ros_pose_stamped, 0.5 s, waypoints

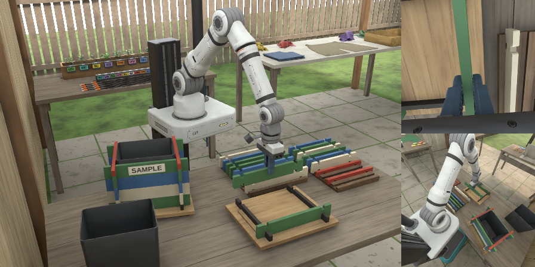R 576 23 158, 0 0 -100, -98 18 0, 11. Base. Camera 1488 -856 880, -77 49 -41, 55 83 -3
pose: {position: {x: 0.5760, y: 0.0233, z: 0.1582}, orientation: {x: 0.639, y: -0.769, z: -0.002, w: 0.000}}
gripper: {position: 0.0115}
base: {forward: 0.0000, left: 0.0000, turn_left: 0.000}

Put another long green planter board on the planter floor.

pose: {position: {x: 0.5844, y: 0.0149, z: 0.1593}, orientation: {x: 0.639, y: -0.769, z: 0.000, w: -0.001}}
gripper: {position: 0.0005}
base: {forward: -0.0002, left: 0.0000, turn_left: 0.000}
